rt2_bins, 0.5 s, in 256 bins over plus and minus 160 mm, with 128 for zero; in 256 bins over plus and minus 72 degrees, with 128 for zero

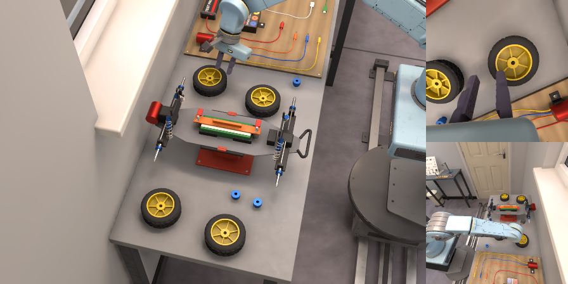R 727 122 105, 17 37 -91, 95 -30 5, 28. Base. Camera 463 1164 1301, 15 -53 -83, -97 -25 -2

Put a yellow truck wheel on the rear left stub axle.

0 134 133 125 132 131 119 156 128 128 128
